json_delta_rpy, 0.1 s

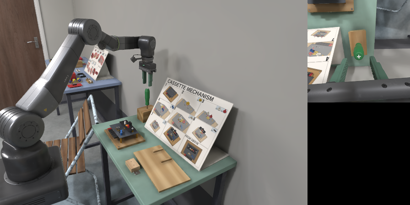R 687 273 232, 0 0 -100, -11 99 0, 48. Camera 165 -759 607, 44 80 -40, 88 -47 2

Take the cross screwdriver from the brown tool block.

{"arm": {"position": {"x": 0.1, "y": -0.2, "z": -0.7}}}
